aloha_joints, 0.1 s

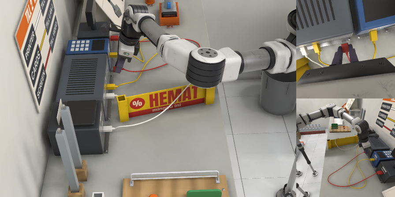R joints -40 103 94 98 97 76 112, 835 -70 58, 35 5 -93, 14 -99 0, 20. Torso joints 537. Base. Camera 522 1118 1049, 13 -72 -69, -99 -13 -5
[-0.703, 1.796, 1.641, 1.713, 1.695, 1.326, 1.954, 0.18, 0.537, 0.000, 0.000, 0.000]

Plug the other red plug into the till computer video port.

[-0.690, 1.791, 1.643, 1.684, 1.692, 1.323, 1.970, 0.10, 0.537, 0.000, 0.000, 0.000]
